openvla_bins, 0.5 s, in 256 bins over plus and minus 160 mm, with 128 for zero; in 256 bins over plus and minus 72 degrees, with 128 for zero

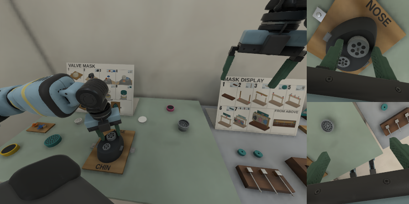R 280 -68 306, 0 80 60, 89 27 -37, 110. L -180 139 432, 0 80 60, 93 -22 30, 52. Base. Camera 444, 0 -80 -60

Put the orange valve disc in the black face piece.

128 128 128 128 128 128 255 113 93 133 127 128 128 121 128 128 128
